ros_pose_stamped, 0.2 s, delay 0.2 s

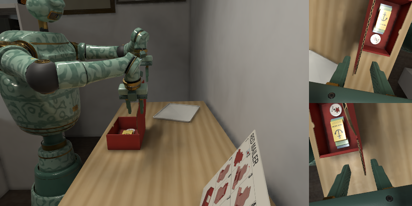R 495 -167 212, -1 32 -95, 100 2 0, 40. L 498 68 302, 0 0 -100, -100 -1 0, 40. Base. Camera 640 -992 490, -7 96 -29, 100 7 -3
right_pose: {position: {x: 0.4950, y: -0.1667, z: 0.2118}, orientation: {x: -0.692, y: -0.703, z: -0.114, w: 0.118}}
right_gripper: {position: 0.0401}
left_pose: {position: {x: 0.4976, y: 0.0676, z: 0.3021}, orientation: {x: -0.711, y: 0.704, z: 0.001, w: 0.001}}
left_gripper: {position: 0.0399}
base: {forward: 0.0000, left: 0.0000, turn_left: 0.000}

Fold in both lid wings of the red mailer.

right_pose: {position: {x: 0.4943, y: -0.1594, z: 0.1916}, orientation: {x: -0.693, y: -0.702, z: -0.115, w: 0.117}}
right_gripper: {position: 0.0001}
left_pose: {position: {x: 0.4958, y: 0.0675, z: 0.2638}, orientation: {x: -0.711, y: 0.703, z: -0.012, w: 0.010}}
left_gripper: {position: 0.0139}
